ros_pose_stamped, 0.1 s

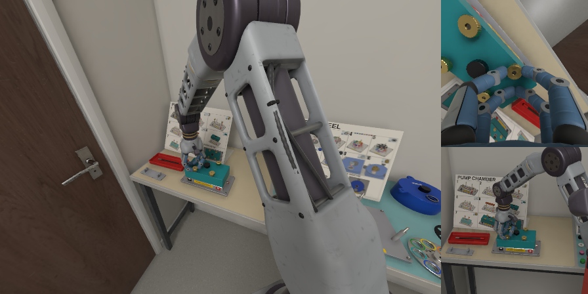R 838 113 99, 1 0 -100, -16 99 0, 19, tips 18 -17 146, 18 18 146, -18 6 143, -18 -5 143. Base. Head -18 33. Camera 297 162 541, 80 -26 -54, -31 -95 0
pose: {position: {x: 0.8376, y: 0.1126, z: 0.0988}, orientation: {x: -0.079, y: 0.997, z: 0.001, w: 0.004}}
gripper: {position: 0.0192}
thumb: {thumb_x: 0.0184, thumb_y: -0.0174, thumb_z: 0.1460}
index: {index_x: 0.0184, index_y: 0.0178, index_z: 0.1459}
middle: {middle_x: -0.0184, middle_y: 0.0058, middle_z: 0.1425}
ring: {ring_x: -0.0184, ring_y: -0.0053, ring_z: 0.1427}
base: {forward: 0.0000, left: 0.0000, turn_left: 0.000}
head: {pan: -0.319, tilt: 0.574}

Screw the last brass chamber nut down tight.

pose: {position: {x: 0.8380, y: 0.1072, z: 0.0988}, orientation: {x: 0.073, y: 0.997, z: 0.000, w: 0.004}}
gripper: {position: 0.0051}
thumb: {thumb_x: 0.0184, thumb_y: -0.0134, thumb_z: 0.1450}
index: {index_x: 0.0184, index_y: 0.0128, index_z: 0.1449}
middle: {middle_x: -0.0184, middle_y: 0.0028, middle_z: 0.1415}
ring: {ring_x: -0.0184, ring_y: -0.0023, ring_z: 0.1417}
base: {forward: 0.0000, left: -0.0001, turn_left: 0.000}
head: {pan: -0.316, tilt: 0.574}
